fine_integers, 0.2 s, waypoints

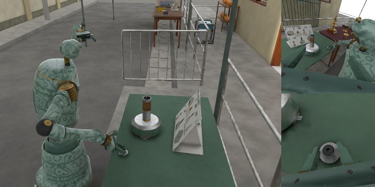R 395 -496 35, 75 -1 -66, -1 -100 1, 45. L 292 248 533, 24 -94 -24, -97 -24 -2, 110. Base. Camera 157 -1676 1048, 25 85 -46, 96 -28 0
39455,-49595,3508,28534,-32,12910,4455,29241,24790,53326,15850,-12547,12528,11000,0,0,0

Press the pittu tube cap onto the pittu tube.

39638,-49631,3259,28659,3,12952,4455,29172,24768,53345,15883,-12535,12565,11000,-24,47,0
